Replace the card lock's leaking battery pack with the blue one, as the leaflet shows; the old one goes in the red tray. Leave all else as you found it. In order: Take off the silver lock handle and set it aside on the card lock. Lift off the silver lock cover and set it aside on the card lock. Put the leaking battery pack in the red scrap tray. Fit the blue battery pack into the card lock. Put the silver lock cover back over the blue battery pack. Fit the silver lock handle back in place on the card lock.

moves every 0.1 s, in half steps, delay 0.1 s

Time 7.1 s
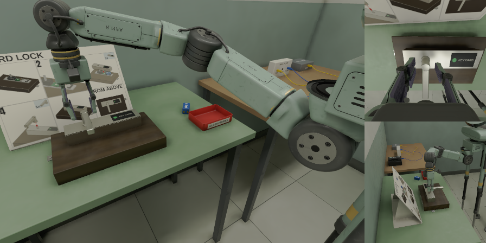C531 R430570381501600500585499553046e517528394

hold
R500500500
hold
hold
R500498500500500500460
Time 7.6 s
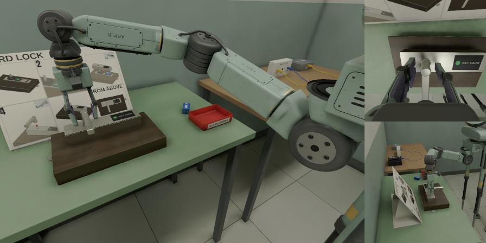C531 R430574381500600500585500553046e517530395

R500498500500500500460
R500500500500500500460
R500500500500500500460
R500500500500500500465
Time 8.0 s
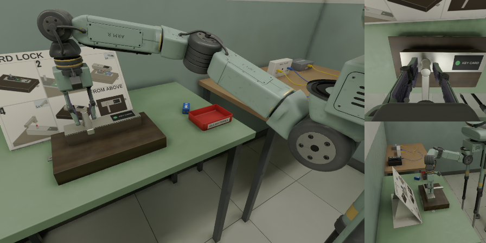C531 R430574381500600500585500553027e517530395

hold
hold
hold
hold
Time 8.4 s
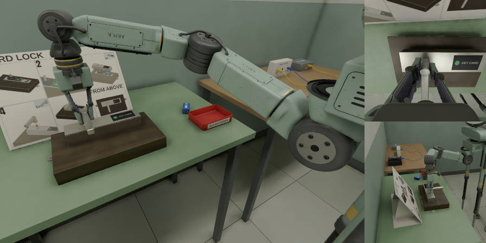C531 R430574381501600500585499553019e517530395

hold
R498494499
R498484499
R498472499
R498456499
